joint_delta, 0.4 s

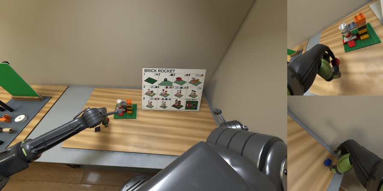R joints -46 9 52 136 4 -98 80, 52 -527 86, 3 0 -100, -40 -92 -1, 28, tips 15 17 124, 15 76 125, 7 43 74, -10 40 66, -21 39 60. L joints 67 18 -91 97 32 -73 74, 488 -27 101, -1 0 -100, -97 22 1, 15, tips 17 -25 107, 17 -67 108, 6 -44 65, -10 -41 58, -21 -40 52. Torso joints 442. Base. Head -31 46. Camera 89 -43 663, 59 -36 -72, -52 -86 0

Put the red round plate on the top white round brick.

R500500501501501499500501t499501500i500500500m500500500r500500500l500500500 L567382514307620607318485t500494497i501508497m500499498r499499499l500499499 E501500
